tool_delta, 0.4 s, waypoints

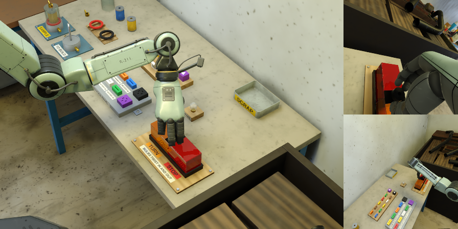R 7 1084 1022, 1 100 0, 2 0 -100, 35, tips 19 29 148, 31 83 150, 8 83 150, -13 48 80. Base. Camera 1182, 0 70 71, 100 0 0

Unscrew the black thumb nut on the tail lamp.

R500500499500499518477t500512500i500487500m500487500r500500500 B500500500
